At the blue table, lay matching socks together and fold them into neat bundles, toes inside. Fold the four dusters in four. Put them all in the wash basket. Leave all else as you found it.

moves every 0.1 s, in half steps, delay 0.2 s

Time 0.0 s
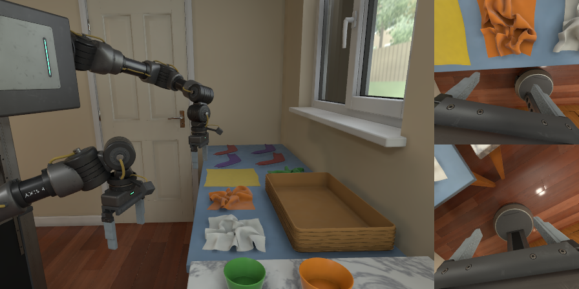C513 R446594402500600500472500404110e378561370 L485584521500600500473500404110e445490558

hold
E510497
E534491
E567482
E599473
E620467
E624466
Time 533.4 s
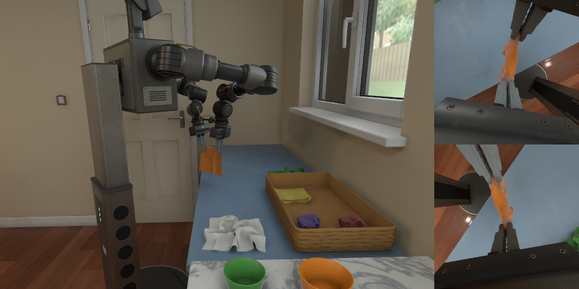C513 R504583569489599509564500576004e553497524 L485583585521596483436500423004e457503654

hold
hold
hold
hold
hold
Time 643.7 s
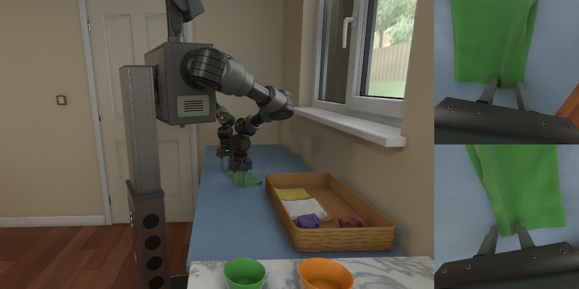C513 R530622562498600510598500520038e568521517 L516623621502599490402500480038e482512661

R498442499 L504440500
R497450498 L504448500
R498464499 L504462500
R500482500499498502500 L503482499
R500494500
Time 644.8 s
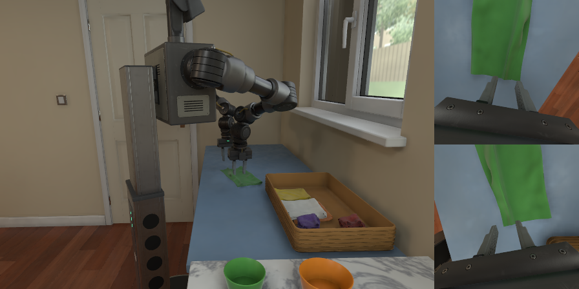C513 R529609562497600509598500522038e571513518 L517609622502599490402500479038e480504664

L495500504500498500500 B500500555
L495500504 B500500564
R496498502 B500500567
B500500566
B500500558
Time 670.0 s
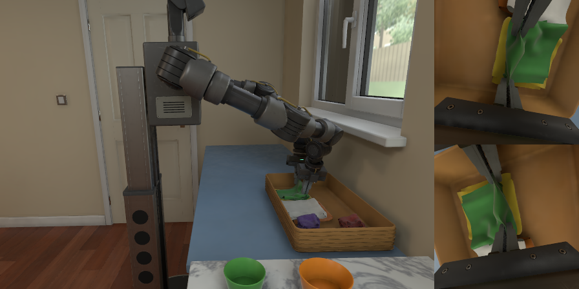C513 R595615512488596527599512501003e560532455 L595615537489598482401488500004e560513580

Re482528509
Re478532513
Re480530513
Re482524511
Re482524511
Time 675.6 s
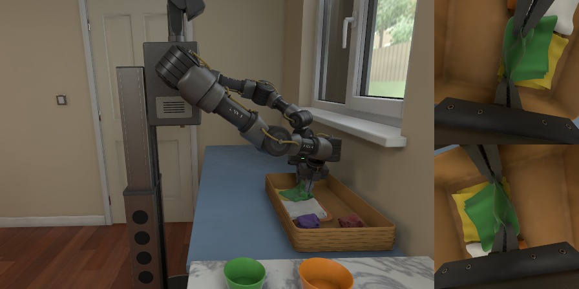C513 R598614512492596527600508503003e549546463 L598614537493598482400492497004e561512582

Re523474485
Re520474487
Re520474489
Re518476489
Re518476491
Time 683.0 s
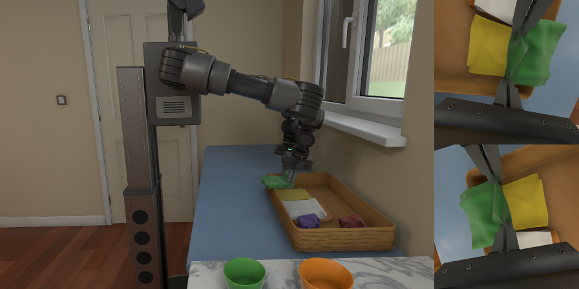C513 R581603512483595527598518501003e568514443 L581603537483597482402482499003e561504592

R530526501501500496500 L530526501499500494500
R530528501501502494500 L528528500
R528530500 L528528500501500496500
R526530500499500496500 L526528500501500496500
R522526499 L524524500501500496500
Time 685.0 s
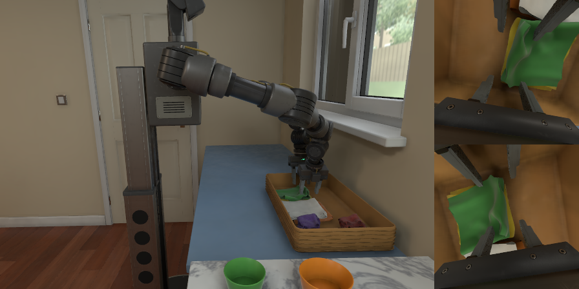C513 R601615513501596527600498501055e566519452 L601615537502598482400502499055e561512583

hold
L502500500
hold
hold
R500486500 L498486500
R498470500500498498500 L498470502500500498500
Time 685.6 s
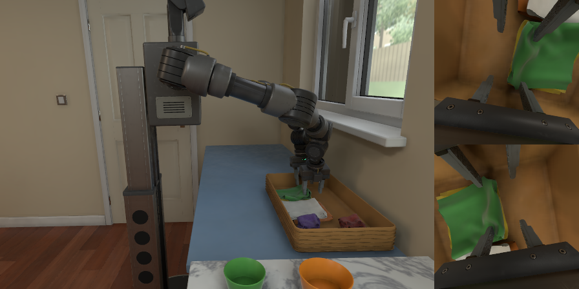C513 R604615513506596527600494500055e566519451 L604615538506598482400506499055e560512584

R498452500 L498452502
R494442497500500498500 L494442501500500498500
R488438496498502498500e512456476 L487438504
R481442491496500499500 L481442507500500498500
R475444490494500499500 L476444510
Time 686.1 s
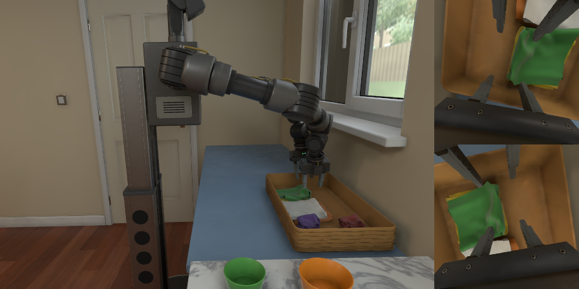C513 R603605512507596527600492501055e568511446 L603605538508598482400508499055e562503590

R474448488494500501500 L474448512
R477456490 L478456511e498462528
R483472491496500501500 L483470505
R493486495 L492486501
hold
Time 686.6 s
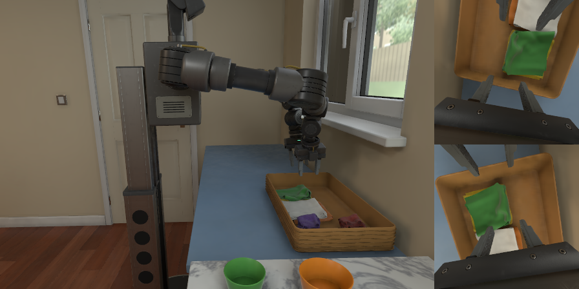C513 R597592510508597523600492501055e570503441 L597592541509598482400509499055e561494598

hold
L500500502
hold
R498504502500500500460
R498510502498500500460
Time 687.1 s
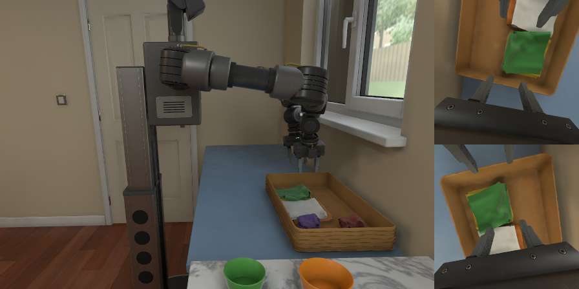C513 R596591509508597522600492501055e570503441 L596591541508598482400508499055e561494599

R499522504496500501460
R499532506496500501461
R499538508494500501500
R499540508492500501500
R499542508491502503500
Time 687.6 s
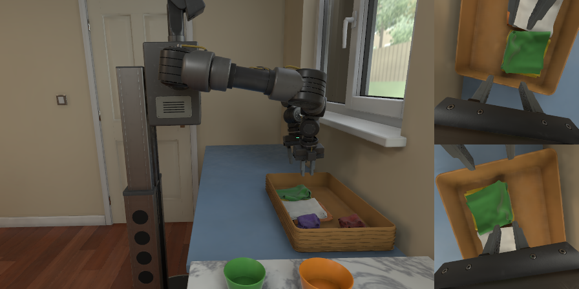C513 R596596510507598519600493501015e569506446 L596591541508598482400508500055e561494599

R497544508493502503500
R501544506494500501500
R505544505
R512540504498500500500
R514540500
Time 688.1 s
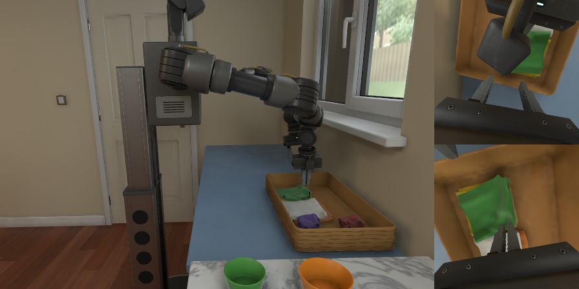C513 R597608513505599513600495501006e568513455 L596591541508598482400508500055e561494599

R518536499
R518532501
R514524500
R508516499
R504510501
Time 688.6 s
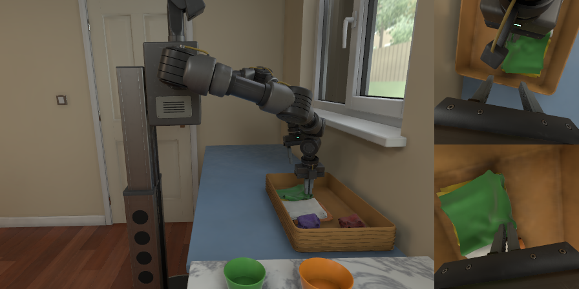C513 R600617513505599512600495501006e565518462 L596591541508598482400508500055e561494599

hold
hold
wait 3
R498502500
hold
hold
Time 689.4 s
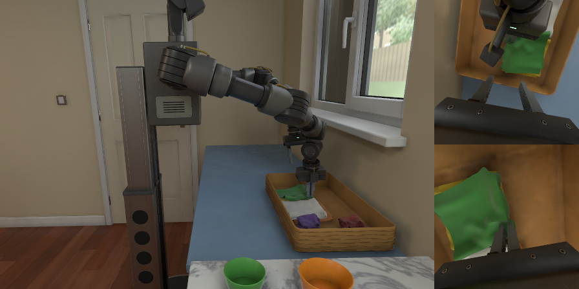C513 R601619513505599512600495501006e565519462 L596591541508598482400508500055e561494599

hold
R500502500
hold
R500500500
hold
hold
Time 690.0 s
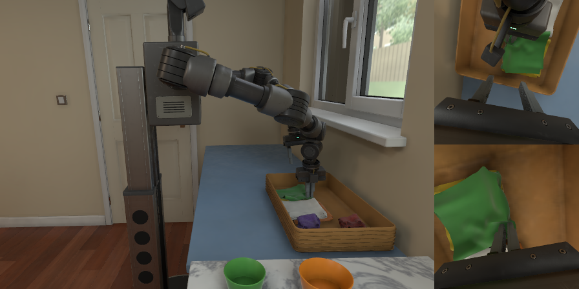C513 R601619513505599512600495501006e564520463 L596591541508598482400508500055e561494599

hold
R500484500
R500468500
R500448498
R496438499
R492432499
R488432498
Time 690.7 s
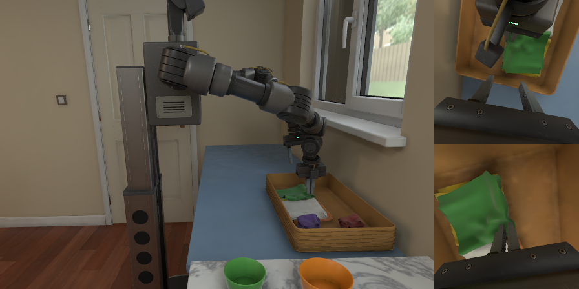C513 R601611513505599512600495501006e567514458 L596591541508598482400508500055e561494599

R488434500
R490434500
R490448500
R492464501
R496482501
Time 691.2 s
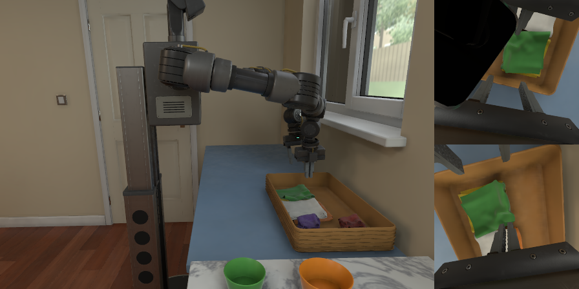C513 R598594512505599512600494501006e570504452 L596591541508598482400508500055e561494599

hold
R500500500
hold
R498498498500500500540 L498498500500500500540
R487494490500500502540e502490488 L489494504500500502540
R477486480500500502540 L478488509500500502540
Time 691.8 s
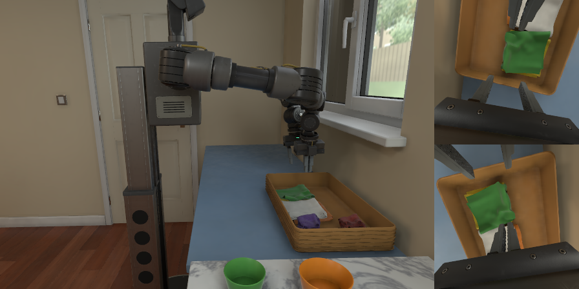C513 R598591513505599512600495501006e570503452 L596591541508598482400508500055e561494599

R466478470502500500540 L467480515500500502540
R455474463502500500540 L457474517499500504536
R448470455502500502540 L450468520499500504500
R445468453501500504540e498476439 L448466522499500504500
R443468451501500504540e496460437 L446470524501500506500
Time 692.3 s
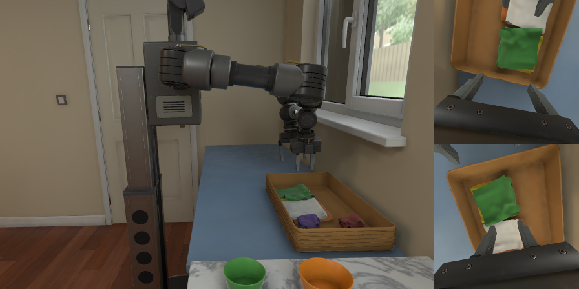C513 R590586506504599513600495501060e570500440 L589586544506598482400506499095e559490607

R439472452501500504528e493466440 L442474523501500506500
R437476452501500504500 L439478525501500506500
R435484449501500506500 L437482527501500506500
R433490451501500506500 L435488526501500506500
R431494451501500508500e485484451 L433492528501500506500e483492532
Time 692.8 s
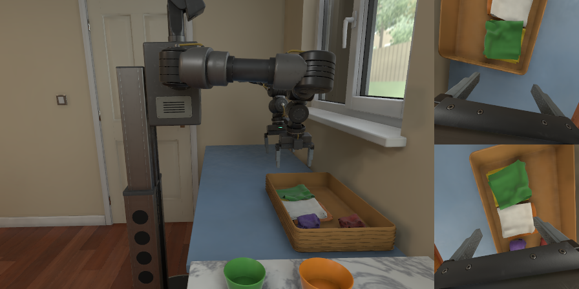C513 R574579493502599515600498501110e568494424 L574579550502598483400502499110e555486617

R431496451499500508500e486474457 L431496528501500508500e483492530
R433498451499500508500e485482457 L431498528501500508500e484494526
R433498453499500508500 L431500528503500507500
R433496453501500506500 L433498526503502507500
R440498456501500506500 L440498523501502506500
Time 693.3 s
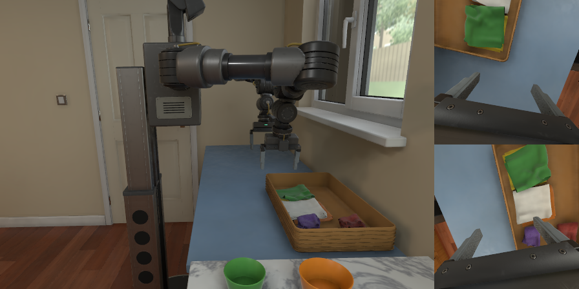C513 R557577480496599515600504500110e564491412 L556577558497599483400497499110e551484625

R451500464 L451498519501500506500
R465500476499500504500 L465498515
R476500484 L476500510
R489500492 L489500506
R496500497 L496500501
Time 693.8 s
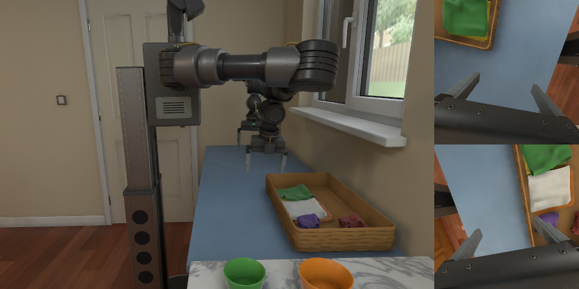C513 R544577471493599515600507500110e560492404 L543577563493599485400493499110e549485629

hold
hold
hold
hold
hold
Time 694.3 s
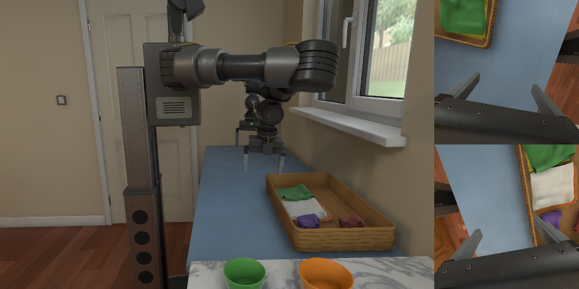C513 R543577471492599515600508500110e560492403 L542577563493599485400493499110e549485629

hold
hold
hold
hold
hold
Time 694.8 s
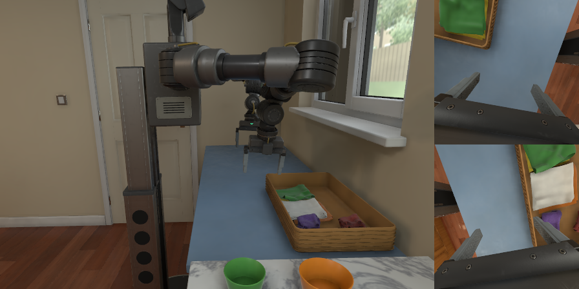C513 R543577471492599515600508500110e560492403 L542577563493599485400493499110e549485629

hold
hold
hold
hold
hold
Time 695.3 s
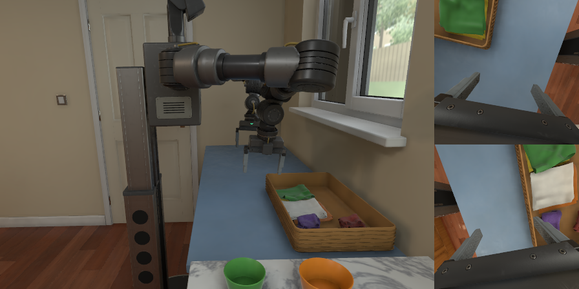C513 R543577471492599515600508500110e560492403 L542577563493599485400493499110e549485629

done
